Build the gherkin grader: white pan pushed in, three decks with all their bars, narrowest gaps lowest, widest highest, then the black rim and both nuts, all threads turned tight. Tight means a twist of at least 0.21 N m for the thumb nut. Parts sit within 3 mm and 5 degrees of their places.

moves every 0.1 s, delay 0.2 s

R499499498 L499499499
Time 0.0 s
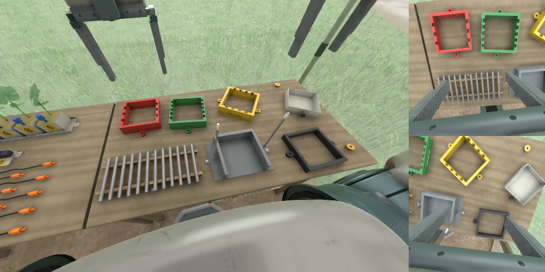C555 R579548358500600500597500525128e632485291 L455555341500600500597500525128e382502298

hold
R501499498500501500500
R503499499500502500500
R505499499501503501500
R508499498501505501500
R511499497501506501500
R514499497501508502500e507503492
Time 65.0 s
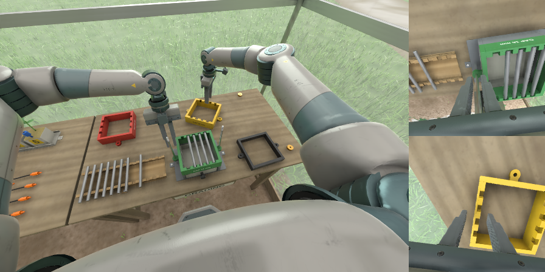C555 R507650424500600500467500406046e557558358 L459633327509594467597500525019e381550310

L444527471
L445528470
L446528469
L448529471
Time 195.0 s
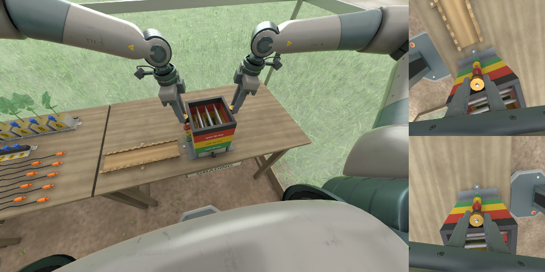C555 R533608361486599500499500400030e622528334 L478608348514599500500500600030e398509311

hold
hold
R500491499 L499491499
R501475500 L497475500e498488493
R509464507 L486464502
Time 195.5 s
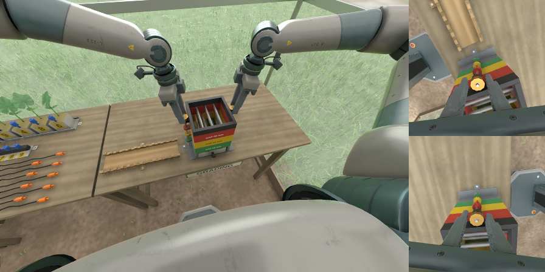C555 R533608361486599500499500400040e622528334 L478608348514599500500500600040e398509311

R523462518 L469462505
R536467529 L452467508
R545473538e517500485 L440474511
R546479539e514499487 L439480512
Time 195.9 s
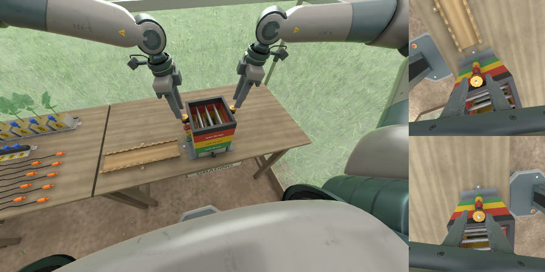C555 R537598365486599500499500400040e625525330 L472598349514599500501500600040e392504306

R541484534e510500491 L446484510
R530488524 L461488507
R517493512501500499500 L477493503
R508496504
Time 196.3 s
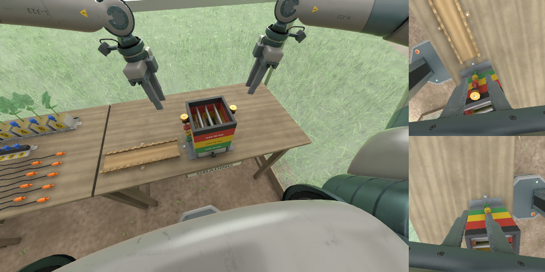C555 R551591377485599499499499400040e630525326 L455592353514599500501500600040e381505298

hold
hold
R499499499
R499499499
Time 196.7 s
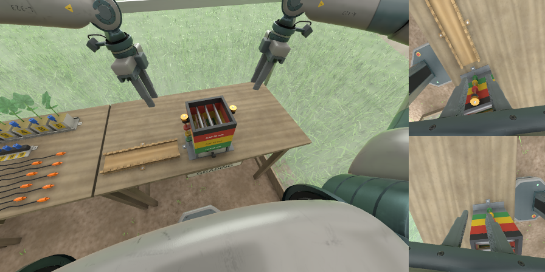C555 R554590379486599500499500400040e630526326 L451591354514599500501500600040e379506298

hold
hold
hold
hold
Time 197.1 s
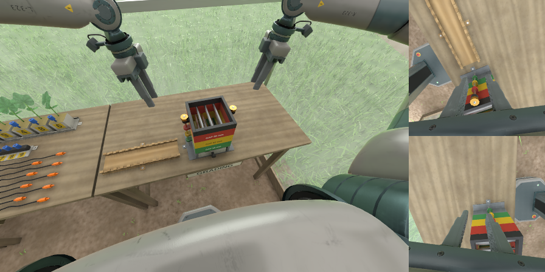C555 R554590379486599500499500400040e630526326 L451591354514599500501500600040e380506298

hold
hold
hold
hold
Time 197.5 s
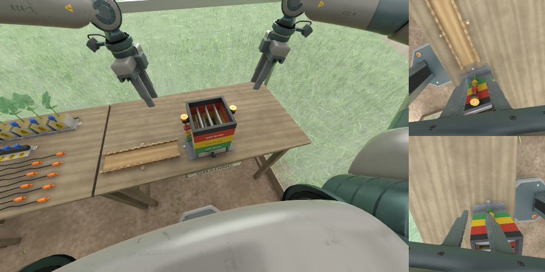C555 R554590379486599500499500400040e630526326 L451591354514599500501500600040e380506298

done
